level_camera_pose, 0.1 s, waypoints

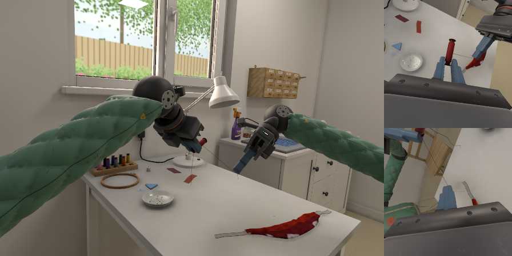R 139 203 624, -63 64 -44, 3 59 81, 0. L 13 151 624, 43 64 63, 82 0 -57, 16. Camera 380, 1 16 99, 100 -6 0
R535551406437564456503559581000 L503538406543564563582500443016

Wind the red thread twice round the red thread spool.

R527559414438565456504559581000 L507535402543564563583499444000
